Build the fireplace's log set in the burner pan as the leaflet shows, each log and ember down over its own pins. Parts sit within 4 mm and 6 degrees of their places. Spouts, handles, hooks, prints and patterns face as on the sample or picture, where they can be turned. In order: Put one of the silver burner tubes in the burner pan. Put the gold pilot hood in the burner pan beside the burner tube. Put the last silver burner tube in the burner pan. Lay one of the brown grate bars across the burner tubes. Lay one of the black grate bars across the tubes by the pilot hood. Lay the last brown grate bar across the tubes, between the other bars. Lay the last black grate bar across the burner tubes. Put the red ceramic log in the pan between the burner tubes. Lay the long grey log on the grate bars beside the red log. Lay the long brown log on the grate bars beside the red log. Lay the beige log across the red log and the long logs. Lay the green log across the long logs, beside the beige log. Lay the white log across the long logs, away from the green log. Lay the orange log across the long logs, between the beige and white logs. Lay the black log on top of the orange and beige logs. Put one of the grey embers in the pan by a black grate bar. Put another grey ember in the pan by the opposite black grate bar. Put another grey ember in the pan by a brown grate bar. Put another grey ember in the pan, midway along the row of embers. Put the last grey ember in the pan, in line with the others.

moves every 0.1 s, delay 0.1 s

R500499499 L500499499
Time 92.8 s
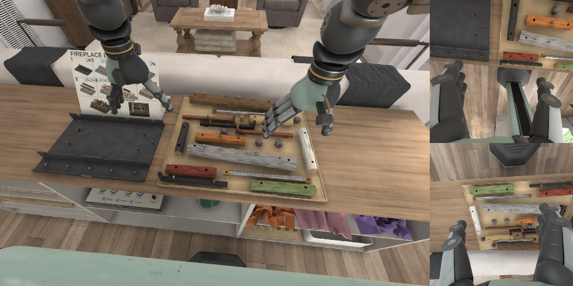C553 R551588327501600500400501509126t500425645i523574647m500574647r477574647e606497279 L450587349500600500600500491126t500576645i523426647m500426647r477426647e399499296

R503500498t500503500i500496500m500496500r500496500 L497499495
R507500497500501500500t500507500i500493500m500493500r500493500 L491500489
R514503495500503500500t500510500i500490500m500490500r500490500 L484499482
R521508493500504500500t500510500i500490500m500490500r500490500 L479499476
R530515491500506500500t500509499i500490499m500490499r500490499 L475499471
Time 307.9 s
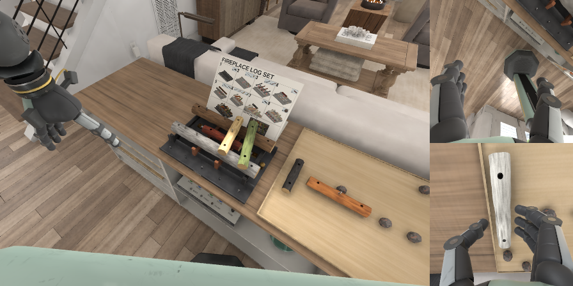C553 R694664260500600499417501556047t500467645i523532647m500532647r477532647e645556218 L421588320500600500600500492126t500576645i523426647m500426647r477426647e369511268

R498499500
hold
hold
R499503499t500501500i500499500m500499500r500499500
R499508499501500500500
R500514500
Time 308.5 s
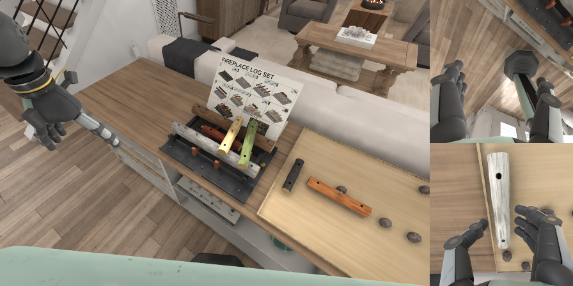C553 R694666261500600499417500556047t500467645i523532647m500531647r477531647e645556219 L421588320500600500600500492126t500576645i523426647m500426647r477426647e369511268

R500519500
R500519500
R499516499
R499510499
R499505499
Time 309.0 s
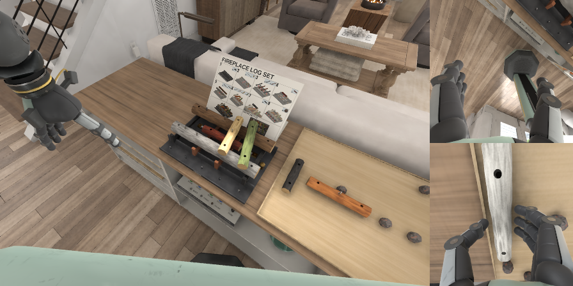C553 R694675261500600499417500556046t500467645i523531647m500531647r477531647e645557225 L421588320500600500600500492126t500576645i523426647m500426647r477426647e369511268

R499502499
hold
hold
hold
Rt500504500i500496500m500496500r500496500
Rt500507500i500493500m500492500r500493500
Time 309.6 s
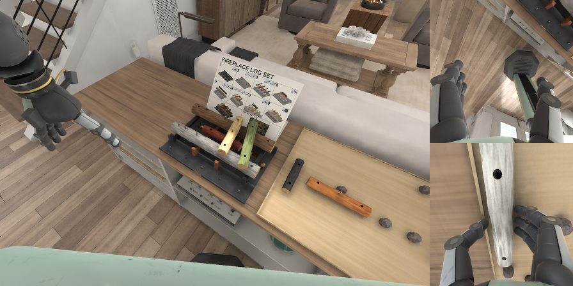C553 R694676261500600500417500556043t500469645i523530647m500529647r477529647e645557226 L421588320500600500600500492126t500576645i523426647m500426647r477426647e369511268

Rt500510500i500490500m500490500r500490500
Rt500511500i500489500m500489500r500489500
Rt500505498i500498499m500497499r500498499
Rt500518493i500493497m500492497r500493497
Rt500529487i500487495m500487495r500487495
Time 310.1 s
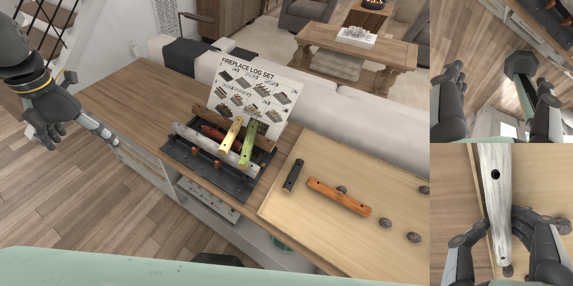C553 R694676261500600500417500556033t500474645i523525647m500525647r477524647e645557226 L421588320500600500600500492126t500576645i523426647m500426647r477426647e369511268

Rt500531486i500485495m500484494r500485495
Rt500531486i500482494m500482494r500482494
hold
hold
R499494500
R498490500
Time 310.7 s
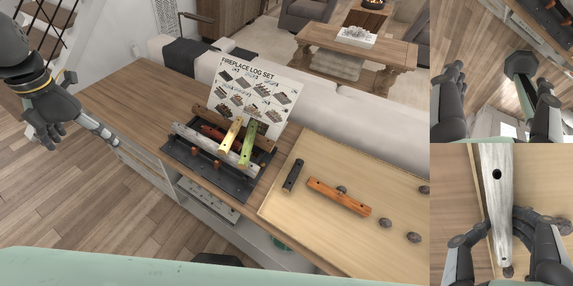C553 R694675261500600500417500556032t500475644i523525646m500524647r477524647e645557225 L421588320500600500600500492126t500576645i523426647m500426647r477426647e369511268

R494484503500501500500
R488479507500502500500
R480473512501502500500
R475469515500502500500
R471469519500502500500
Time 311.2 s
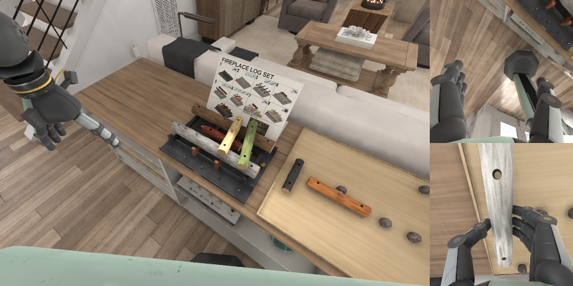C553 R685662267500600500419500558032t500475644i523525646m500524647r477524647e644556216 L421588320500600500600500492126t500576645i523426647m500426647r477426647e369511268

R468472522500503500500
R473478518500503500500
R480483513
R487490507500501501500
R492495504
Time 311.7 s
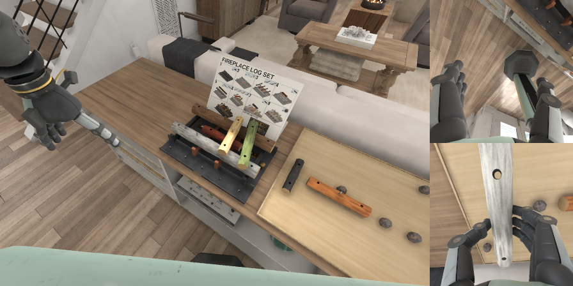C553 R674654274500600500421500561032t500475644i523525646m500524647r477524647e644555213 L421588320500600500600500492126t500576645i523426647m500426647r477426647e369511268

hold
hold
hold
B502503500
B506510500
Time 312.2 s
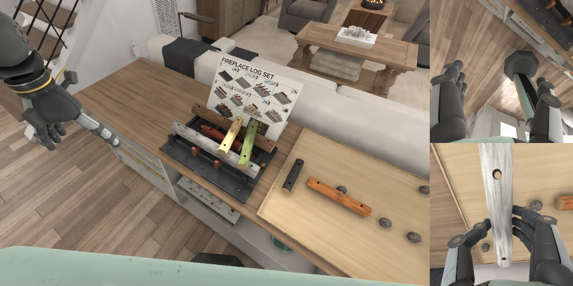C553 R673654275499600500421500561032t500475644i523525646m500524647r477524647e644555214 L421588320500600500600500492126t500576645i523426647m500426647r477426647e369511268

B513521500
B519533500
B525542500
B529550500
B531553500
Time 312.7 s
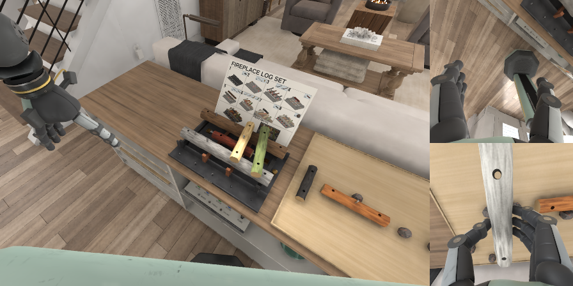C553 R673653275500600500421500561032t500475644i523525646m500524647r477524647e647555212 L421588320500600500600500492126t500576645i523426647m500426647r477426647e372511266

B532554499
B531552499
B529549500
B526544500
B521535500
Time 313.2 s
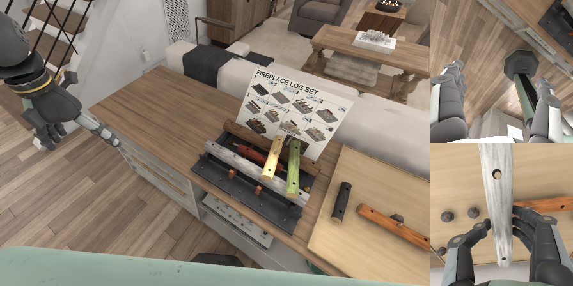C553 R674653275500600500421500561032t500475644i523525646m500524647r477524647e645555213 L422588319500600500600500492126t500576645i523426647m500426647r477426647e370511267

B515525500
B509514500
hold
hold
hold
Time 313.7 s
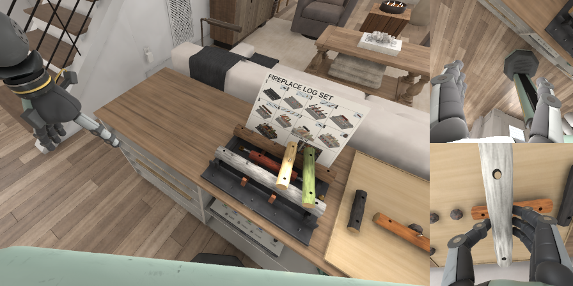C553 R674654275500600500421500561032t500475644i523525646m500524647r477524647e644555213 L422588319500600500600500492126t500576645i523426647m500426647r477426647e369511267

R499499500
hold
hold
hold
hold
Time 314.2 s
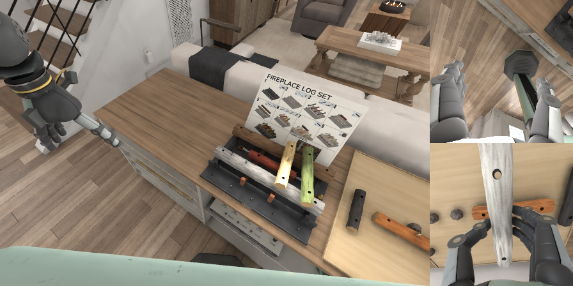C553 R674654275500600500421500561032t500475644i523525646m500524647r477524647e644555214 L421588319500600500600500492126t500576645i523426647m500426647r477426647e369511268

hold
hold
R495497502
R491496505
R484495509
